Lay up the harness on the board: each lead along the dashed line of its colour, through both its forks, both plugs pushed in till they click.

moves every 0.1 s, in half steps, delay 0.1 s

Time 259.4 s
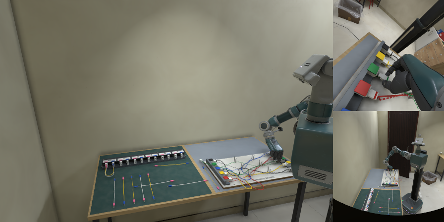C517 R673675547502600500523499403002t516535624i517559625m507545563r489543556l478542551e715577537

R511500501501502499500
R508498501500508500500
R508498501500508500500
R509500498500506500500
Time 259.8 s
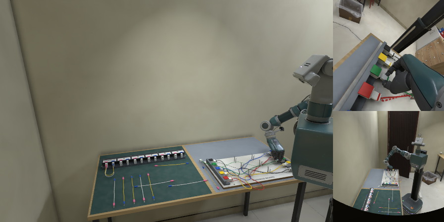C517 R674675547503600500521500402002t515535624i517559625m507545563r489543556l478542551e716576536

R507500499
hold
R504500499
Rt505518493
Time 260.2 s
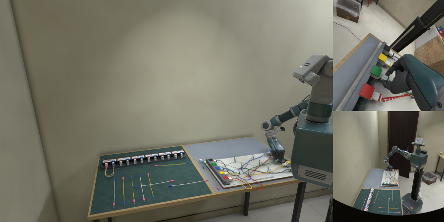C517 R675675547502600500520500402002t514535624i516559625m507545563r489543556l478542551e716575536

hold
R504500499500500497500
R504498502499502493500
R507498502499502493500
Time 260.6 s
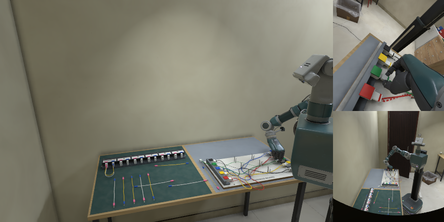C517 R675675547503600500520500402002t515535624i516559625m507545563r489543556l478542551e716575536

R510500502
R511500501500500497500
hold
R510500499t506518494
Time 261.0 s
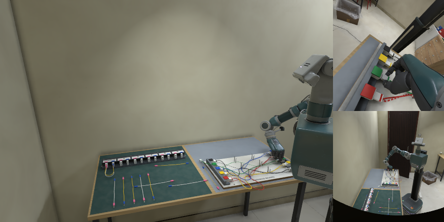C517 R675675548506600499519498402002t514536624i516560625m507545563r489543556l478542551e716576536

hold
hold
R507500499500500494500t507521492i503479492
R506502500501500492500t508526489i505474489
